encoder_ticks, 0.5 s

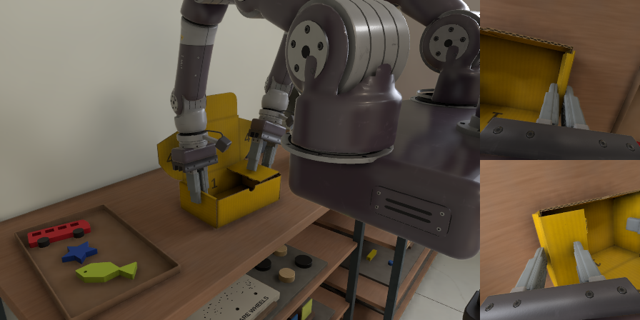R joints 0 48 27 83 43 34 -39, 460 -102 79, -7 39 -92, 1 92 39, 45. L joints -12 59 10 87 2 31 11, 461 98 59, -12 0 -99, -2 100 1, 11. Torso joints 783. Base. Camera -163 557 428, 68 -65 -34, -69 -73 0
2046,2592,2351,2995,2541,2438,1606,45,1911,2715,2164,3041,2076,2398,2174,11,783,0,0,2048

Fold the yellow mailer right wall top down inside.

2028,2630,2312,2990,2403,2429,1750,19,1911,2729,2164,3030,2076,2401,2173,3,783,0,0,2048
